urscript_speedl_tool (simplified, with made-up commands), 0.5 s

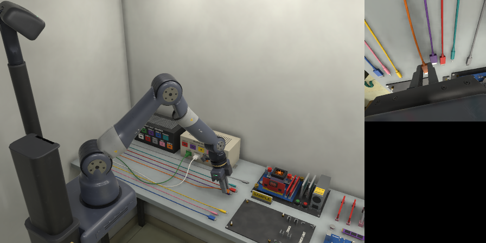R 179 981 1182, 23 97 -12, 45 0 89, 15. Base. Camera 1825, 0 48 88, 100 1 0

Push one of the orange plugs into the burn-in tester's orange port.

speedl(in_tool([0.073, 0.064, -0.051, -0.18, -0.01, -0.69]), a=5)
rq_move(255)
set_base([0.000, 0.000, 0.000])
